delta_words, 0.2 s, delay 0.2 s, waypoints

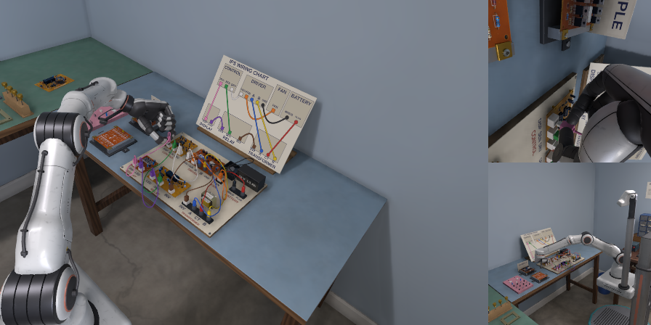R -190 846 1043, 69 54 -48, 44 21 87, 0, tips 29 52 154, 26 80 157, 9 64 89, -14 61 80, -31 60 73. Base. Camera 1719, 7 66 74, 99 -11 0

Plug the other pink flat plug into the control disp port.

R right 1 tipaway 0 open 1t500513494i502489494m500500500r500500500l501499501 B500500500
